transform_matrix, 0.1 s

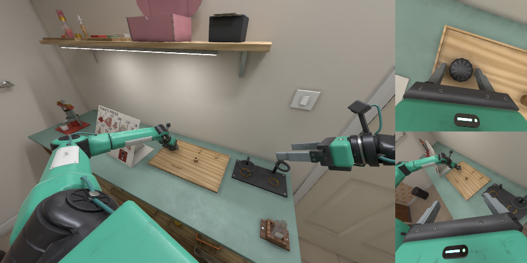R 510 -16 385, 13 81 -58, 91 -33 -25, 110. L 599 587 27, 42 12 -90, 26 -97 0, 72. Base. Camera 127 51 656, 67 45 -58, 56 -83 0
right matrix: 0.390 0.912 0.131 0.510 0.493 -0.326 0.807 -0.016 0.778 -0.250 -0.576 0.385; gripper: 0.110
left matrix: 0.870 0.259 0.418 0.599 0.232 -0.966 0.116 0.587 0.434 -0.004 -0.901 0.027; gripper: 0.072
base: 0.000 0.000 0.000

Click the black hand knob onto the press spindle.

right matrix: 0.390 0.912 0.131 0.510 0.493 -0.327 0.807 -0.016 0.778 -0.250 -0.576 0.385
left matrix: 0.869 0.259 0.422 0.599 0.235 -0.966 0.108 0.587 0.436 0.005 -0.900 0.027; gripper: 0.046
